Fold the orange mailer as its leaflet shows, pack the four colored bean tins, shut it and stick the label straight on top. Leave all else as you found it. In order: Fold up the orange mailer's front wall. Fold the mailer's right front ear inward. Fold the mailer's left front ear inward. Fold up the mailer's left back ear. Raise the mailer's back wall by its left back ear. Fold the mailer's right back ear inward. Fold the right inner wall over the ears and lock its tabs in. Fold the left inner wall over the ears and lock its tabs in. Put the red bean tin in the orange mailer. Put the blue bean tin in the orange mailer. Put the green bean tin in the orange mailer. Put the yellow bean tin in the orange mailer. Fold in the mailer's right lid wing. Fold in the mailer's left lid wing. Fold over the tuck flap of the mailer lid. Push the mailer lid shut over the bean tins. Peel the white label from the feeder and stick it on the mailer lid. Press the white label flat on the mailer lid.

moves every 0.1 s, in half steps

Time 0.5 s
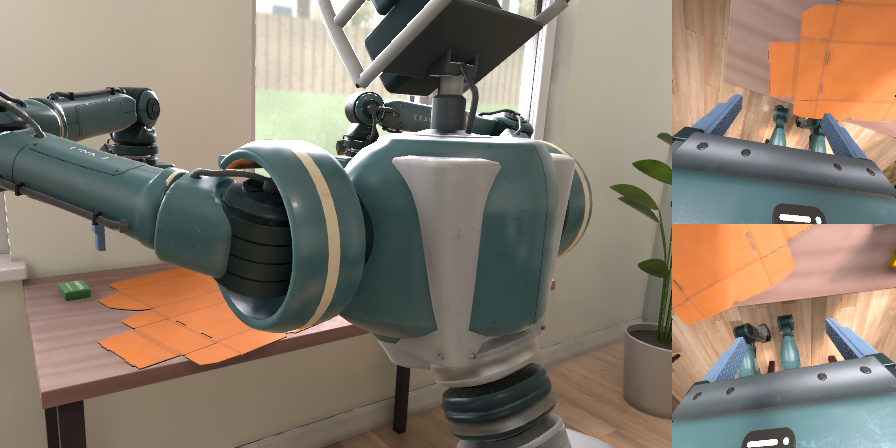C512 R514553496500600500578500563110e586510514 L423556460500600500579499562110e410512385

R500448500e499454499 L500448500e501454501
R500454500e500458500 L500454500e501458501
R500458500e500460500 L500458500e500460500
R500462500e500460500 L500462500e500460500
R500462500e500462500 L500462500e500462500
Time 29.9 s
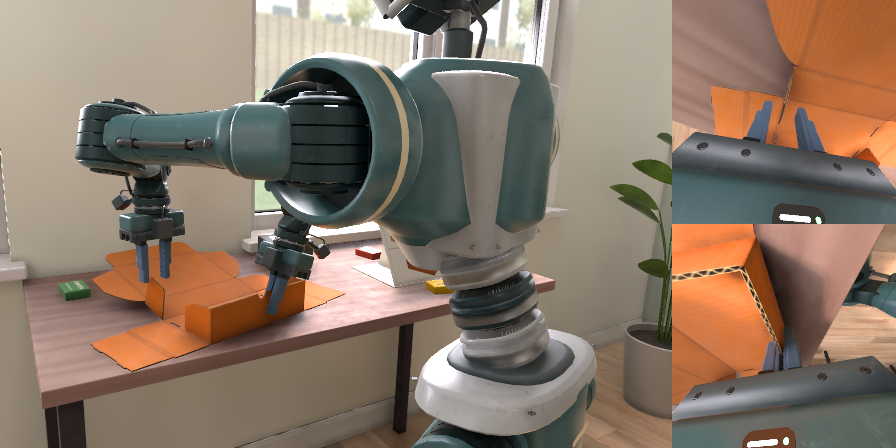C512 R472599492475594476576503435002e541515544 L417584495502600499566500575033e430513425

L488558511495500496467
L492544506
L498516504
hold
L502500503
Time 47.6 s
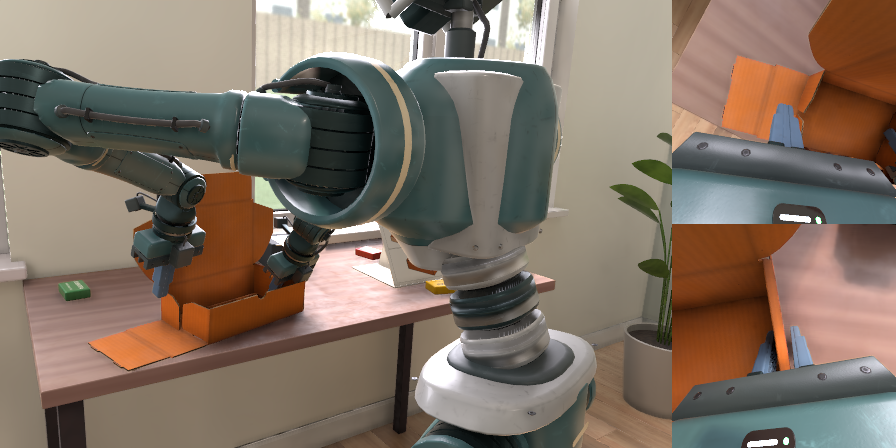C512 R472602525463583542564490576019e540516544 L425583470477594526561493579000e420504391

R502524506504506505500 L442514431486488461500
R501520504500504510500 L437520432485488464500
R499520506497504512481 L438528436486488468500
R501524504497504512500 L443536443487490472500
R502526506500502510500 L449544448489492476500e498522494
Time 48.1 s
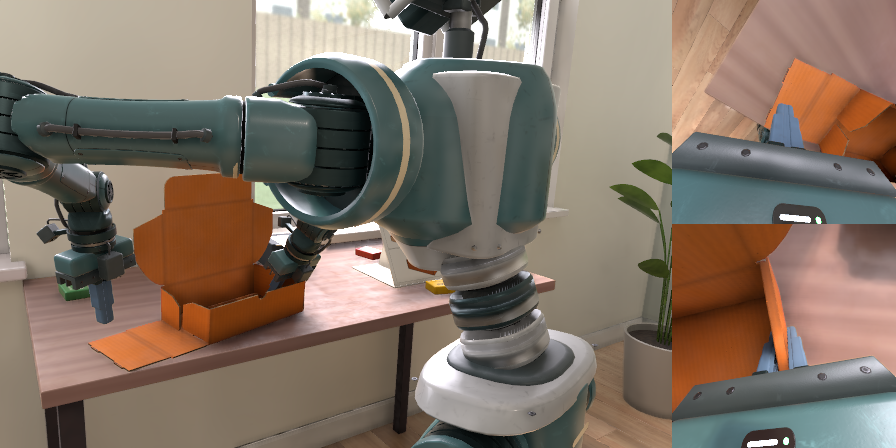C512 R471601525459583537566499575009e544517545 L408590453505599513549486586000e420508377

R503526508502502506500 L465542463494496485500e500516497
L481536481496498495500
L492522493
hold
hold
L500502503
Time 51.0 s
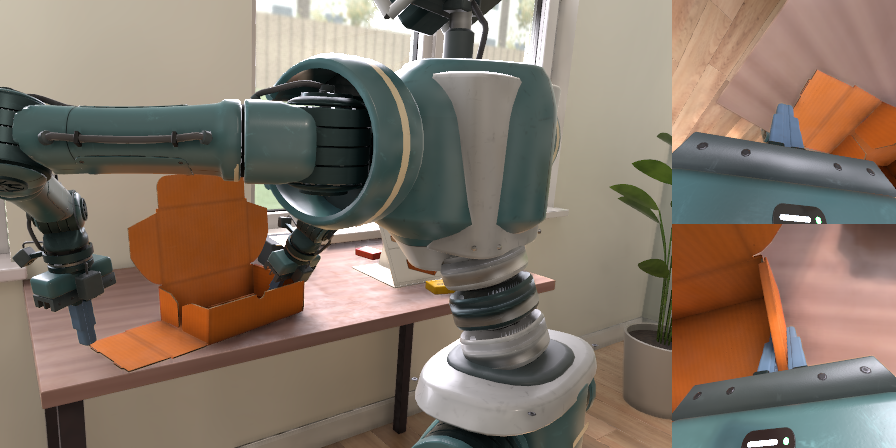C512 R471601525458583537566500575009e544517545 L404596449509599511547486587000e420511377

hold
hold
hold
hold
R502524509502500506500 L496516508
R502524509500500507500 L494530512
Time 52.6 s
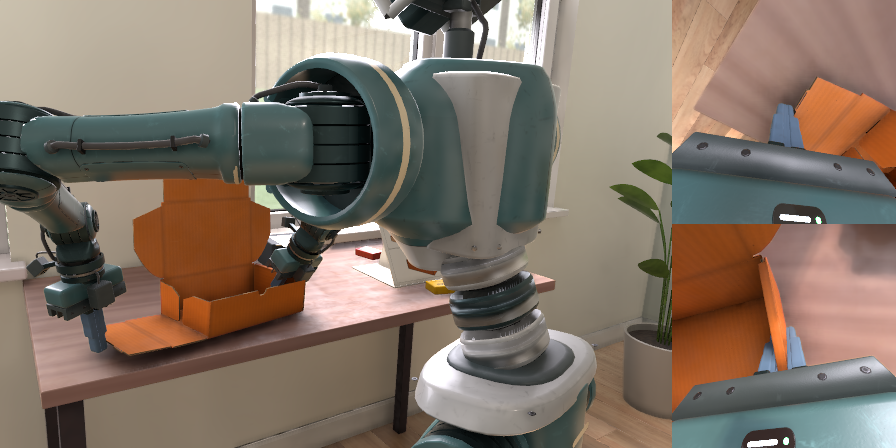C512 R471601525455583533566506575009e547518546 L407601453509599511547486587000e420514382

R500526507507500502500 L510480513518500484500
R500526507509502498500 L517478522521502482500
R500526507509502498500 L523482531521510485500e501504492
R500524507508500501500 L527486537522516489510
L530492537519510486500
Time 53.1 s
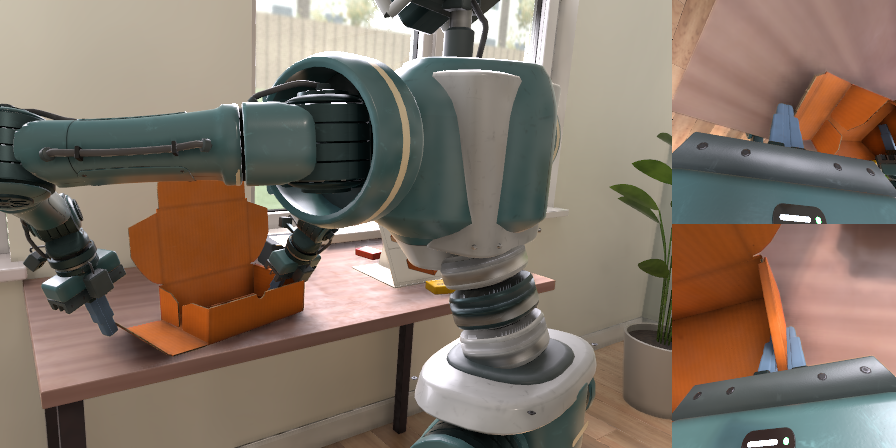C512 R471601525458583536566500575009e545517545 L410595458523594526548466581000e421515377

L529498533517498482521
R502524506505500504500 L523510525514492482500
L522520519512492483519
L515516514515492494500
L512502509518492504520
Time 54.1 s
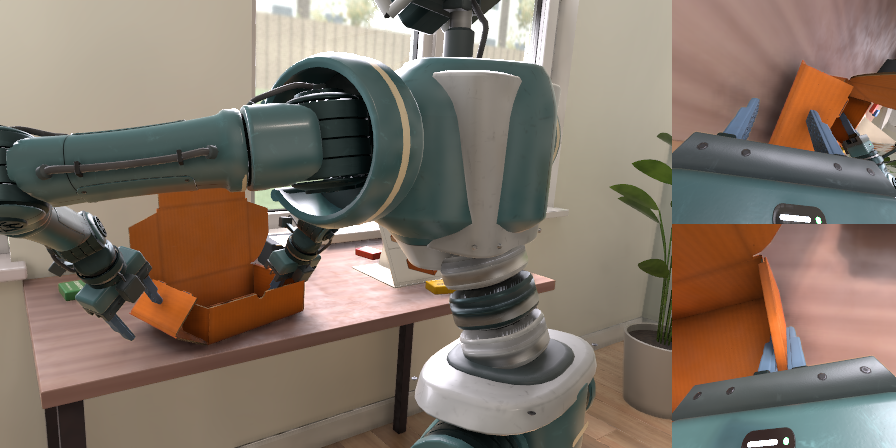C512 R471601525458583536566500575009e545517545 L420593468521580557540440569067e422518369

L531484542510496520500e495484516
L532486543507498522500e493482530
L531492542502498523495e492486536
L529496539498498524500e493496538
L523498535497498522500e495506541
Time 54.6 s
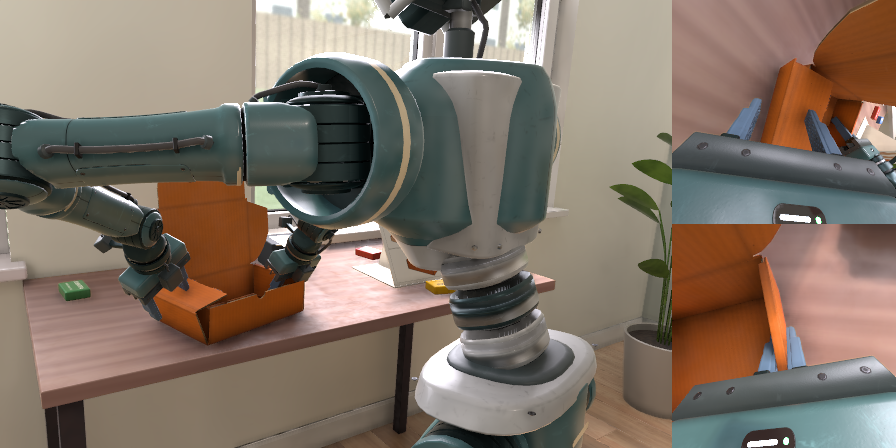C512 R471601525458583536566500575009e545517545 L430588479501578563551446566062e421515376

L512498523498500514500
L502502509
L497504502498500501500
hold
hold
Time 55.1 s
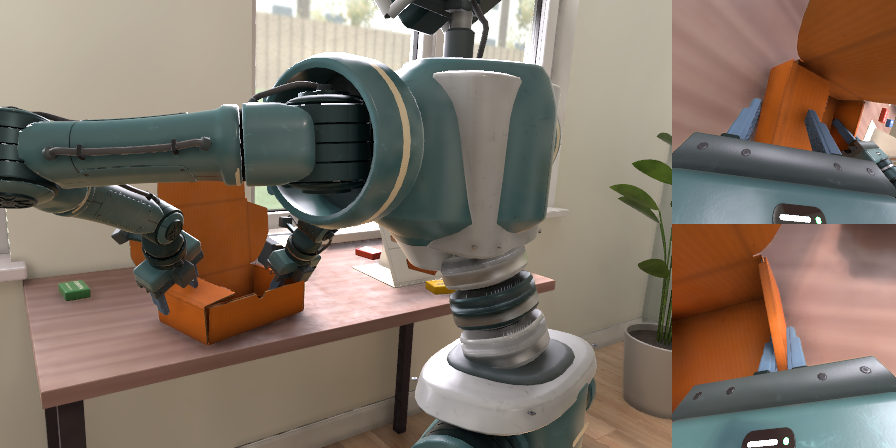C512 R471601525458583536566500575009e545517545 L432588482496578562555450567062e420515380

R500512503502500503524 L507502512494500509490
R498498501501500502500 L514500522491500519487
R505474494 L511504519487500527500
R515446486501500502500 L503510508482502533500
R525418479e516448508 L498516501479502535500
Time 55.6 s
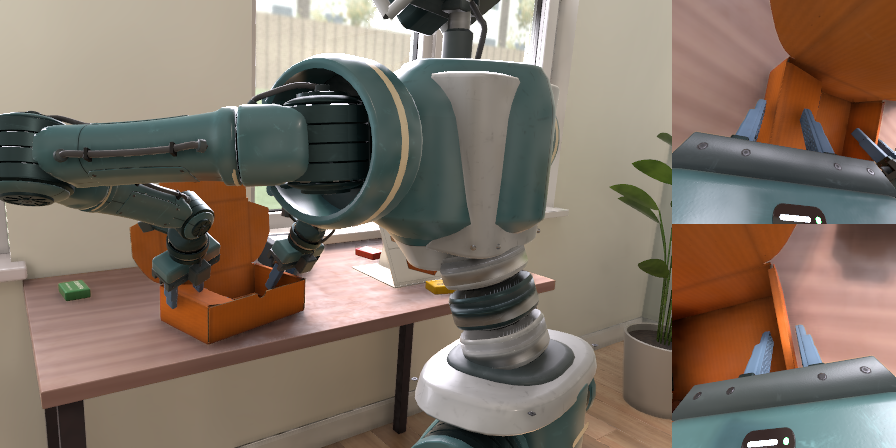C512 R473593523458583536566500575033e546514546 L434588485479582553565471571049e420516389

R533406478500500500540 L497524500479502533496
R549410489495500496540 L495526496481500529500
R566414501486498491540 L495528494481498524497e507500550
R573420511480498490540 L495534494484496519500
R575424514480498490540 L496540495490496513493
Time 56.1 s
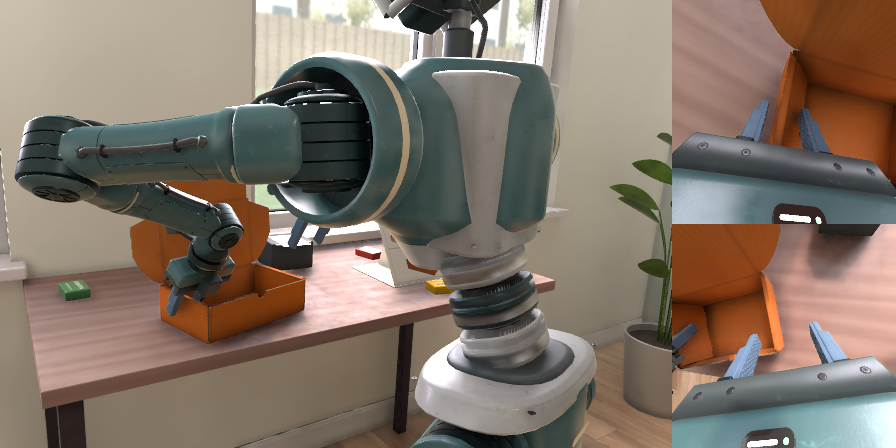C512 R489569522462589526565505576073e564498550 L433595485459582540567498574038e422517402

R575422514479496488534 L497542492
R577420513478496487500 L494534492497498502491
R578420512479498488500 L494522492
R577420513479498488500 L494512492497500500490
R577422513478496487500 L493510490496500498490
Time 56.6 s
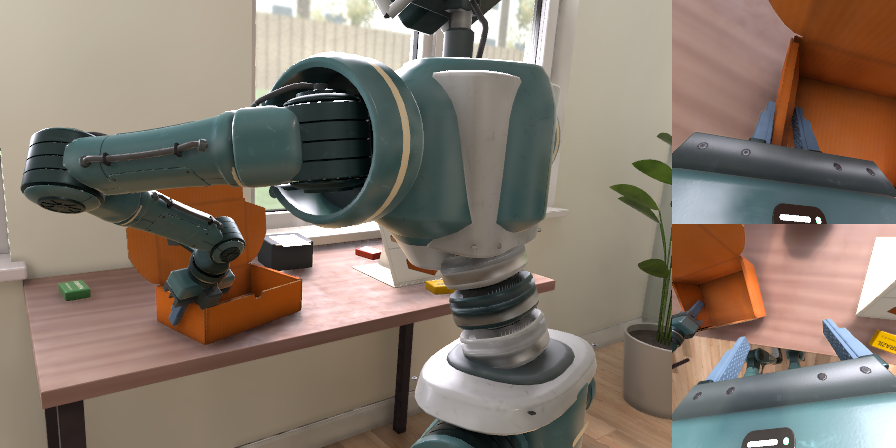C512 R510546526472596508564513576103e595494546 L432599484457581540567498575023e422521403

R574422512479496488500 L492508489496500501490
R560436510483496490500 L496506491496498501490
R543454508487498492500 L498506494494498502491
R524476505 L498508497494500502493
L498512497496500501494
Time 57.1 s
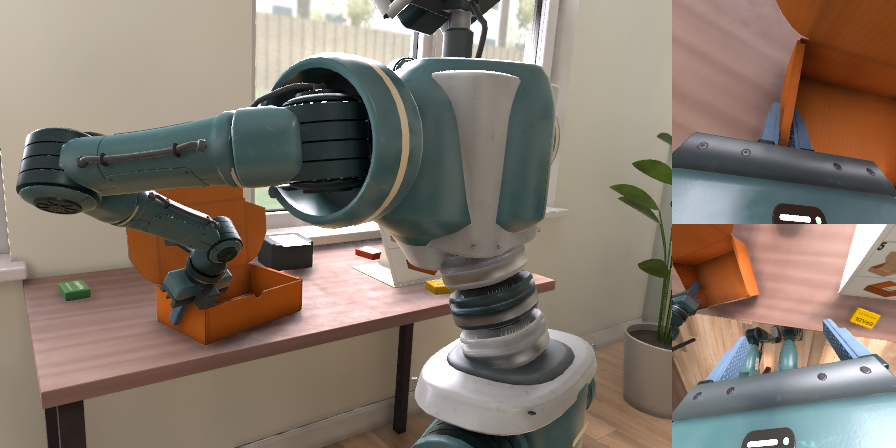C512 R523534528478597496563517575103e607497542 L432599483457581540566498575009e422521402

L499524496496500501494
L500536497496500501495
L500538497
hold
hold
hold
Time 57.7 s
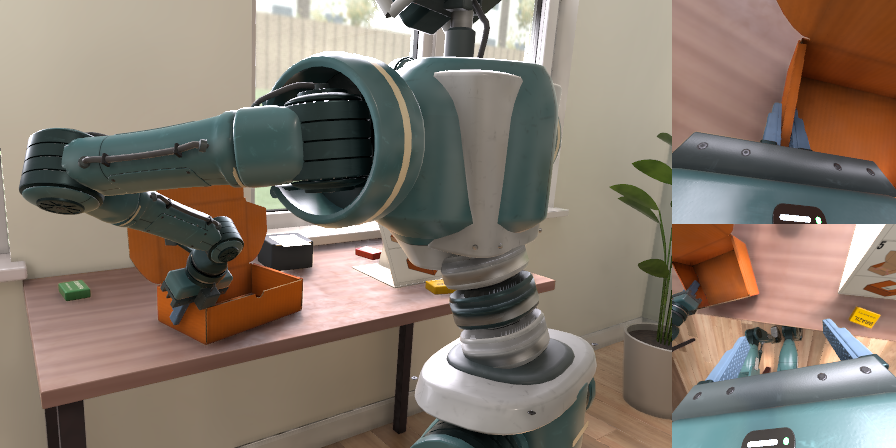C512 R523534528478597496563517575103e607497542 L432599483456581539566500575009e422521402

hold
hold
R494500505
hold
R495500506499500498500
R496502505
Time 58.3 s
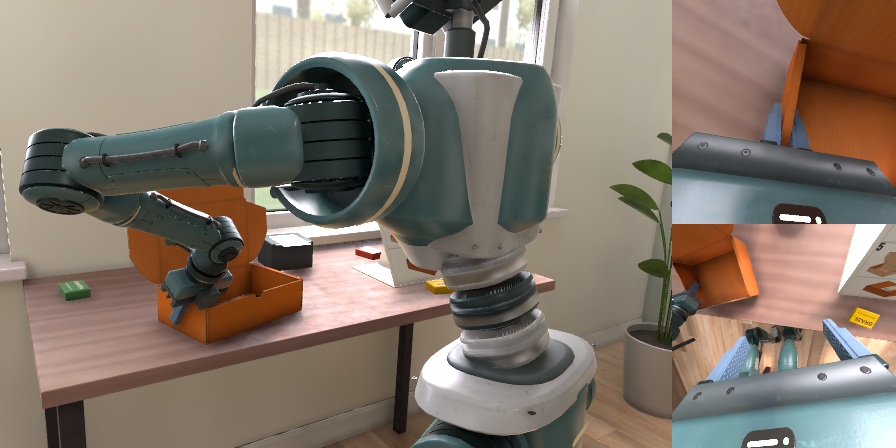C512 R523534528478597496563517575103e606497542 L432599483456581539566500575009e422521402

R497502502
hold
L500540497497500500510
L499544496496500501504
L496538498494500505500
L494532495492500509500e507508522
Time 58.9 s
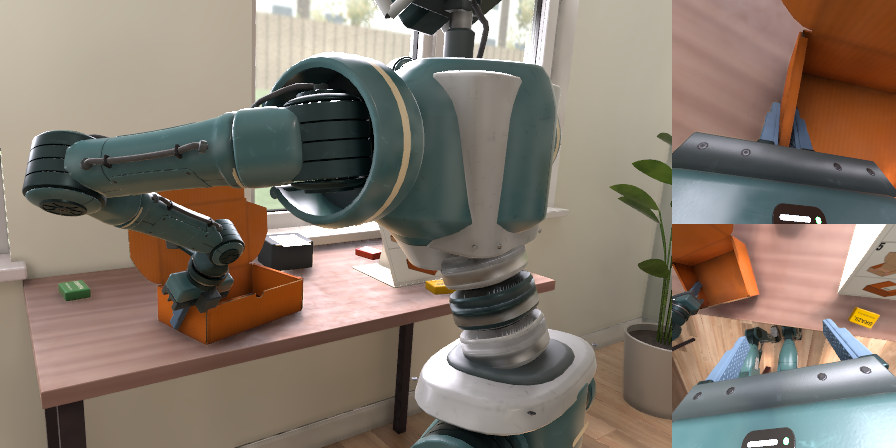C512 R523534528478597496564517575103e607497542 L432601483457583536567502575013e423522404

L492534496491500512503
L492536496491498514500
L493536498492498513503
L492538496496498511500
hold
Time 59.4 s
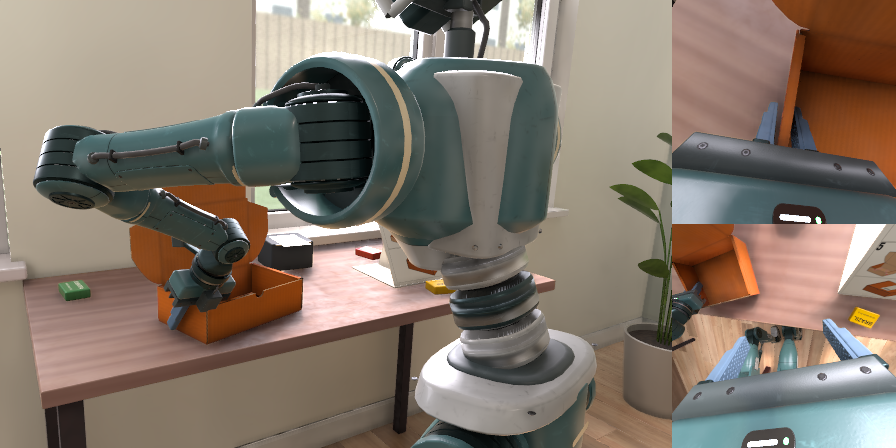C512 R523533528478597496564517575103e606497542 L432601482453583530567512573019e424520408

L493538498
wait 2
L496518501501498504514
L500498503501500502500
L506472498e497480500
L517444490502498506540
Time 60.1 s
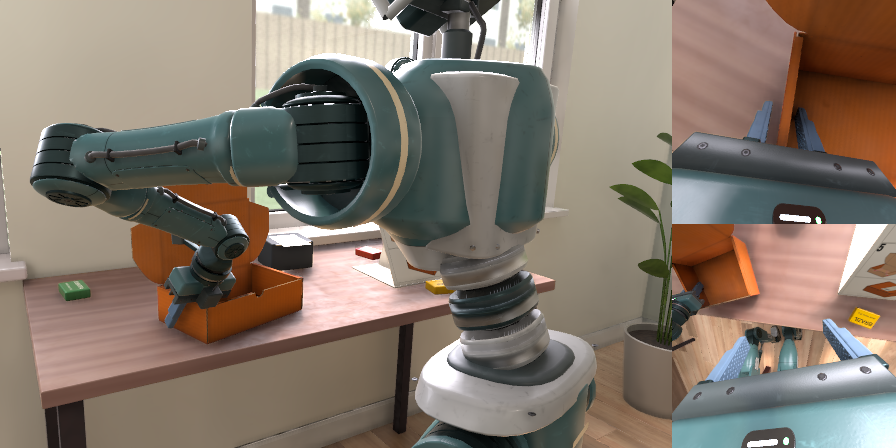C512 R522534528478598496564517575103e606497542 L432599482454583530568511573033e423518408

L528418481502498503540
L533404473500500500540
Re500500500 L521406452497500490540e487442445
L509416431497500480540e486442408
Re502496499 L499422421497500475533e494450388
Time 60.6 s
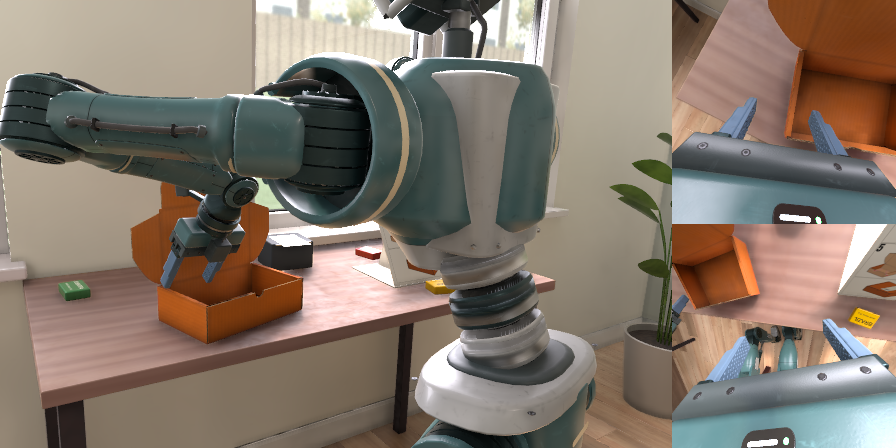C512 R522534528478598496564517575103e606497542 L438575471459586530568508573078e420505395

L498424417495500474500
L498422417495498474500
L499424418495500474500
L498422417495500474500
L498422417495500474500
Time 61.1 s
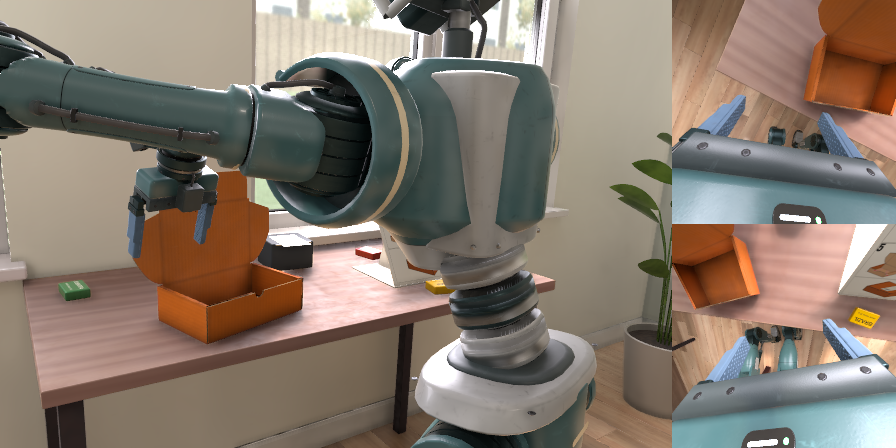C512 R522534528478598496564517575103e607496542 L437553448480595526568495573102e425498362

L499420418497500472500
L499422421497500472500
L500438436496500478500
L498454454498500484500
L499476476498500491500
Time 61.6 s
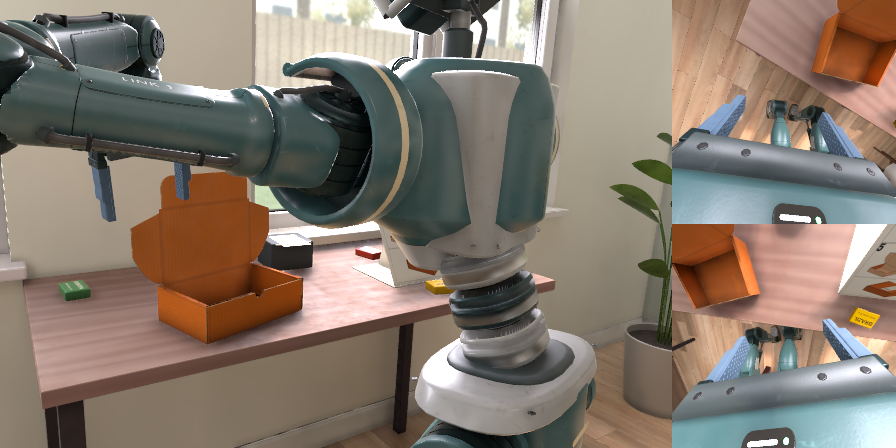C512 R522534528478598496564517575103e607496542 L436535429499597523566483574102e434500343

L500494493
hold
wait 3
L500500500
L500498497
hold
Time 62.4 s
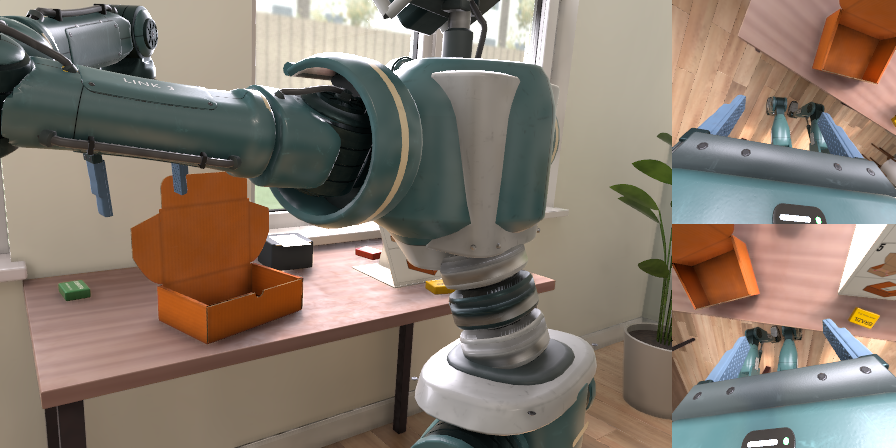C512 R522534528478598496564517575103e607496542 L436534428501598522565483574102e434500343

hold
hold
R500496500 L500496500
R500484500e500482500 L500484500e502480499
R500468500e502464499 L498468501e502462499
R500456500e500458500 L500456500e500456500
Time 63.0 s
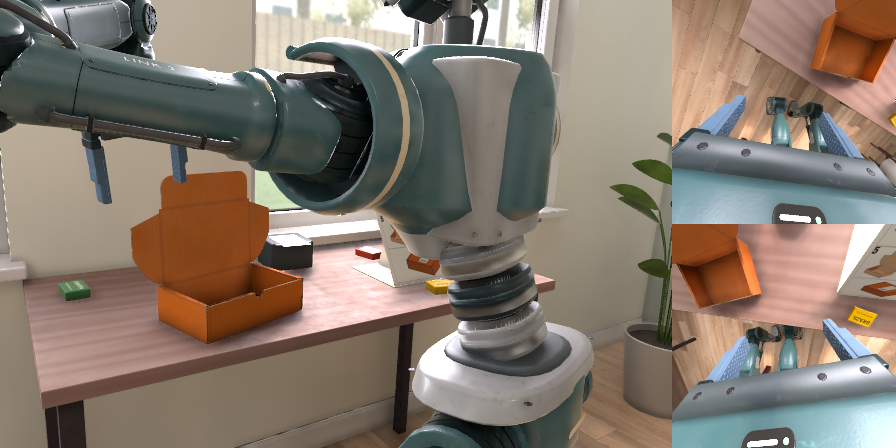C512 R522528528478598496564517575103e607492542 L436528428500597522565483574102e434495342

R500448500e498458501 L500450500e500456503
R500454500e498458501 L500456500e498458501
R500460500e500460500 L500460500e500460500
R500464500e500462500 L500462500e500462500
R500468500e502464499 L500466500e500464500
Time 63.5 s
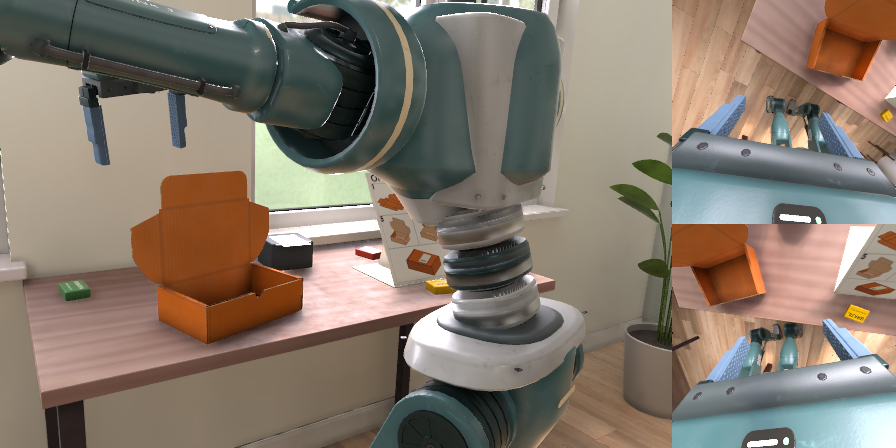C512 R522517528478598496564517575103e606481542 L436517428501597522565483574102e434484343

R500480500e503470500 L500480500e500470497
hold
hold
hold
hold
hold
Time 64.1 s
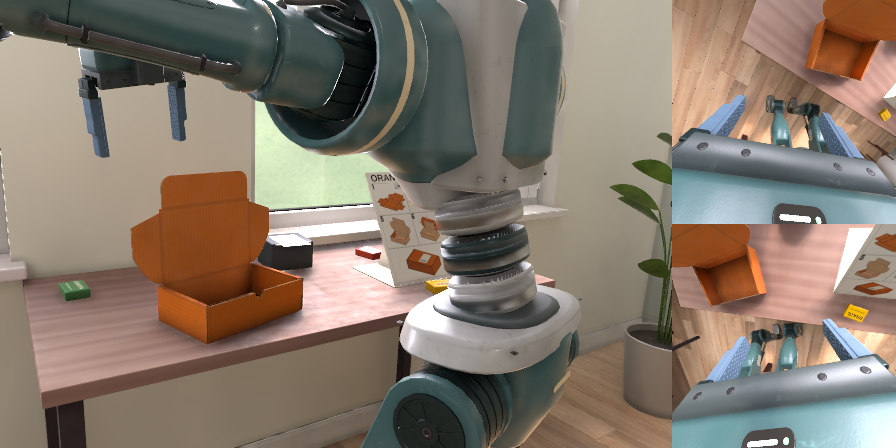C512 R522515528478598496564517575103e607477542 L436515428501597522565483574102e434480342

B499500501
B497497505
B494492512
B491488519
B489484525
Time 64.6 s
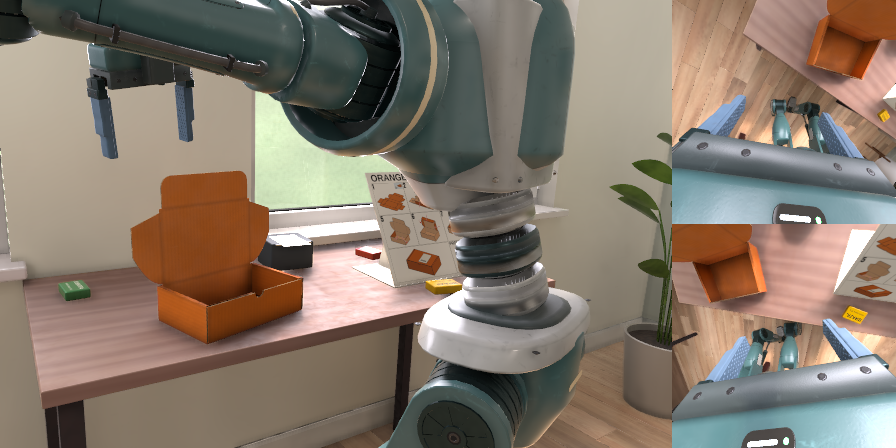C512 R522515528479598495560517578103e606477545 L441515424500597522562483576102e441480339

B486480531
B483476536
B481473542
L503498501 B479470547
B477468550
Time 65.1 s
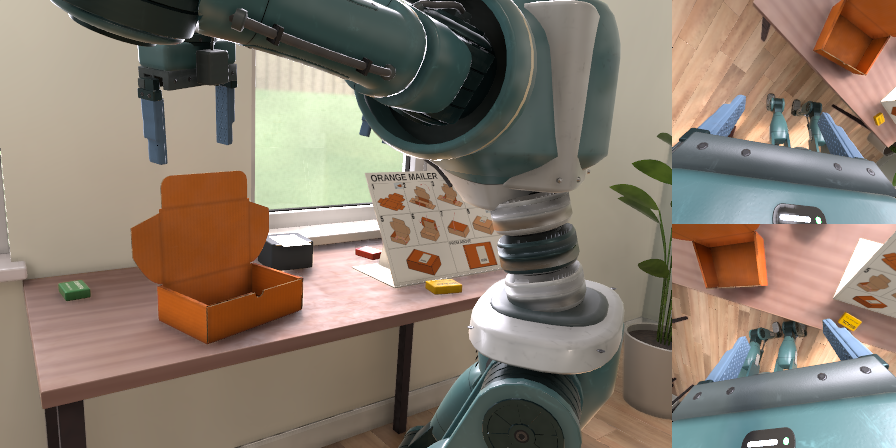C512 R523515528480598492547517586103e603477557 L459515413496597522549483585102e470480330

B476466552
B475463556
B475462559
B474462559
B474462559
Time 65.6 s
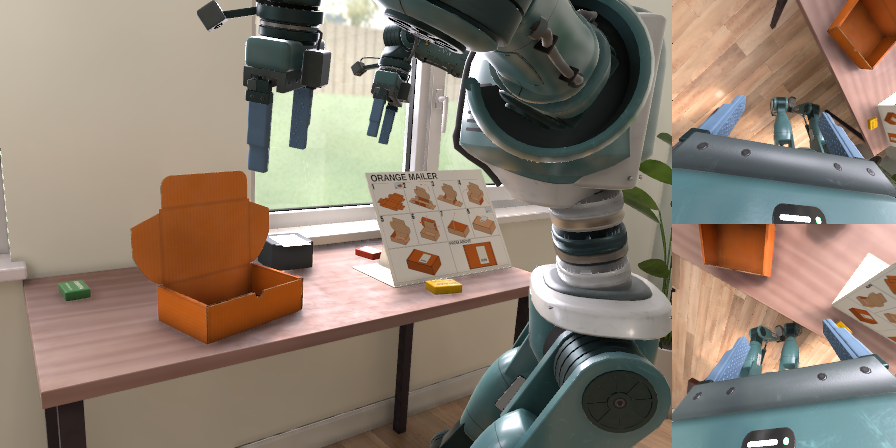C512 R524515529482598487527517595103e596477574 L487515402491597521529483594102e515480323

B474461559
B474462558
B475464555
B476466553
B478467550
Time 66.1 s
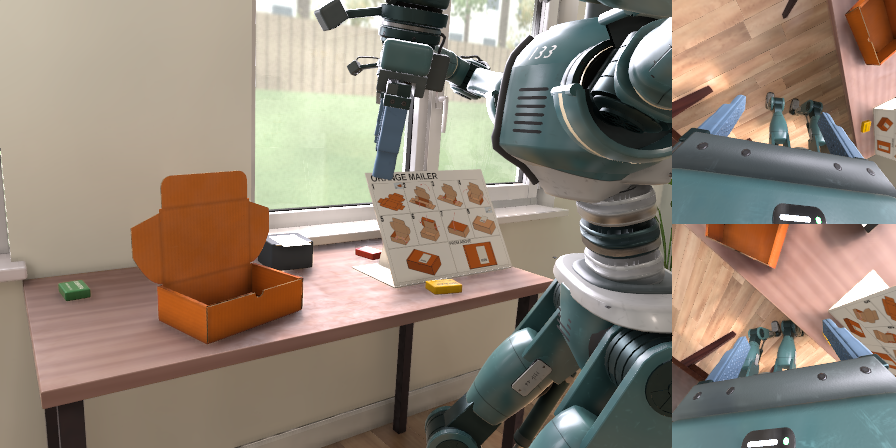C512 R525515529485598484506517598103e585477590 L516515398487597518508483598102e562480327

B479470546
B481473542
B483476537
B486480532
B488484526
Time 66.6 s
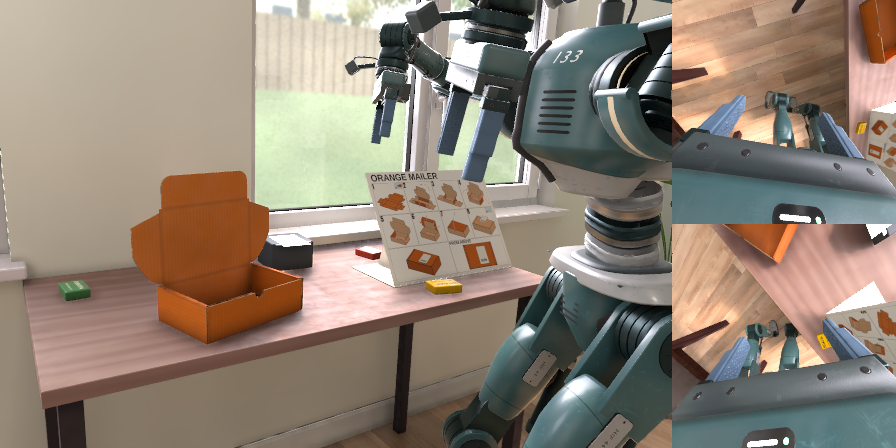C512 R525515530488598482492517598103e576477599 L536514398485597516494483598102e593480336

B491488520
B494492513
B497496507
hold
hold
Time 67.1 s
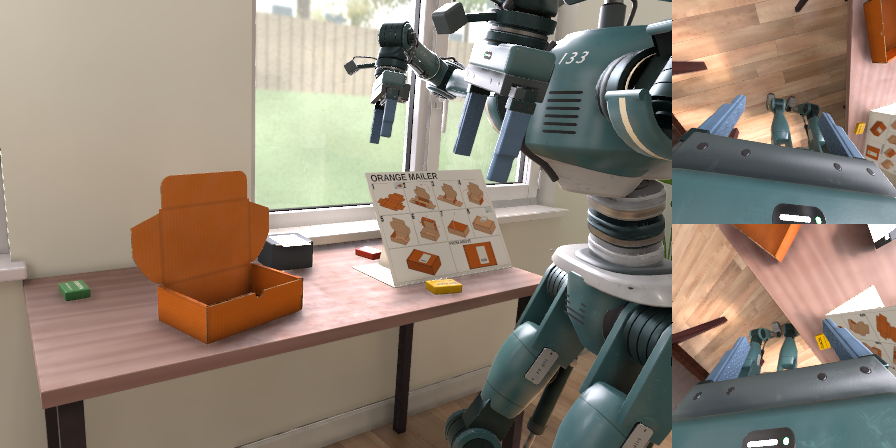C512 R525515530488598481488517598103e572477601 L540515399484597516491483598102e601480339

hold
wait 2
E492500
E471501
E441503
E408505
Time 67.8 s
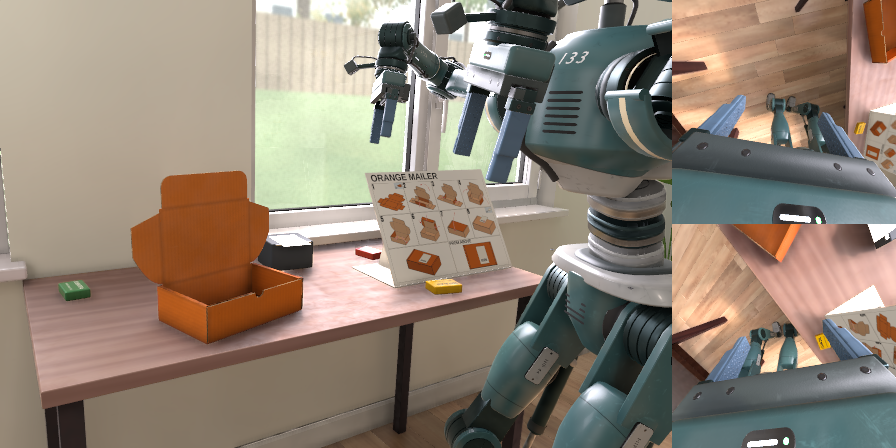C512 R525515530488598481488517598103e572477601 L540515399484597516491483598102e601480339

E381506
E361506
E352507
E352507
E365506
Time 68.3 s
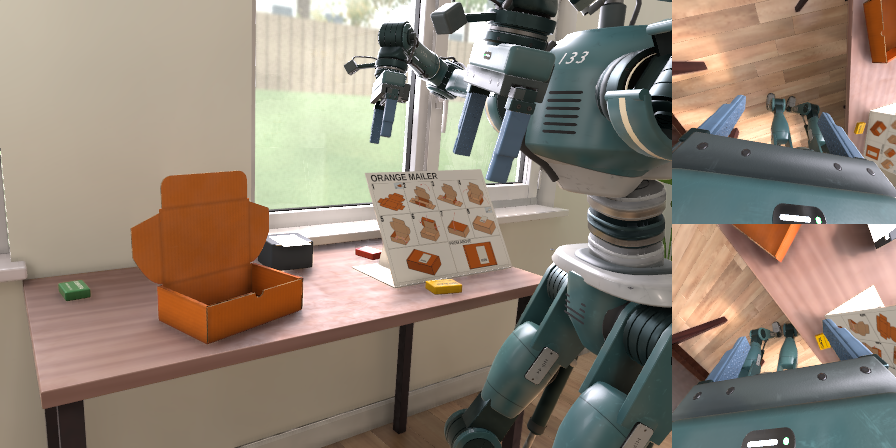C512 R525515530488598481488517598103e572477601 L540515399484597516491483598102e601480339

E386505
E416504
E450502
hold
hold
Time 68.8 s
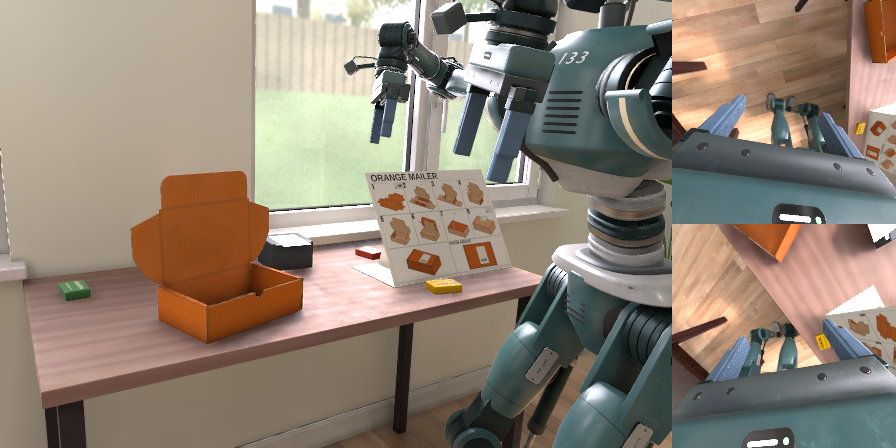C512 R525515530488598481488517598103e572477601 L540515399484597516491483598102e601480339

hold
hold
hold
hold
R495506511502516501473
R487512521502536501500
